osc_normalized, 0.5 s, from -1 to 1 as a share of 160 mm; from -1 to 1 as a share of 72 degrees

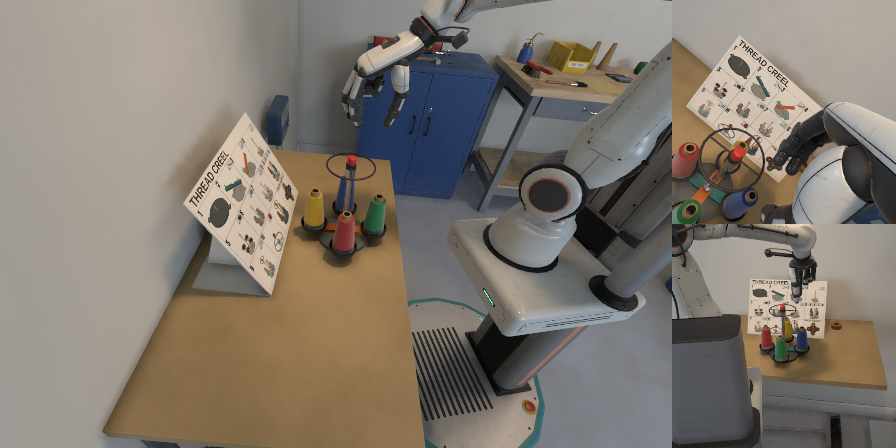R 383 -273 332, 1 -1 -100, 99 -13 1, 50, tips 21 31 177, 33 102 178, 9 102 178, -14 57 94, -31 56 84. Base. Camera 634 458 666, -18 -72 -66, -98 18 8

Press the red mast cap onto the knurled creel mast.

[-0.072, -0.074, 0.036, 0.005, -0.005, -0.001, 0.27, 0.000, 0.000, 0.000, 0.000, 0.000, 0.000, 0.000, 0.000, 0.000, 0.000, 0.000, 0.000, 0.005, -0.007, 0.005, 0.000, 0.000, 0.000]
